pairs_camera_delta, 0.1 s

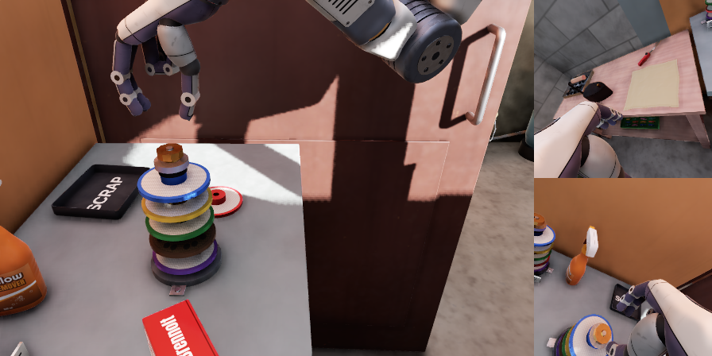R -121 -85 465, -1 85 53, -95 -18 27, 45, tips 15 17 124, 24 77 125, 6 77 125, -10 40 66, -21 39 60. L 248 172 83, 1 85 52, 85 -29 45, 96, tips 15 12 123, 21 -106 124, 4 -106 125, -13 -107 122, -28 -104 102. Base. Camera 410, -1 -85 -52

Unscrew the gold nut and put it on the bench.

R: position x=+1 y=+10 z=+6 rotation rx=+0.2 ry=+9.4 rz=+5.7 thumb thumb_x=+0 thumb_y=+0 thumb_z=+0 index index_x=+0 index_y=+0 index_z=+0 middle middle_x=+0 middle_y=+0 middle_z=+0 ring ring_x=+0 ring_y=+0 ring_z=+0 little little_x=+0 little_y=+0 little_z=+0 | L: position x=+0 y=+0 z=+0
